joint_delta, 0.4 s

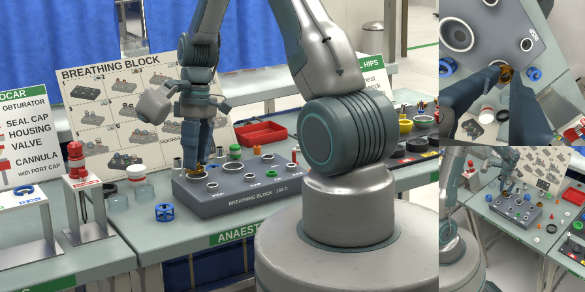R joints -9 32 110 16 45 -40, 504 122 95, -13 18 -97, -58 78 22, 23. Torso joints 161. Base. Camera -941 559 673, 89 -31 -34, -35 -93 -6

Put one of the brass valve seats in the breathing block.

R508510491496498497496 B500500500
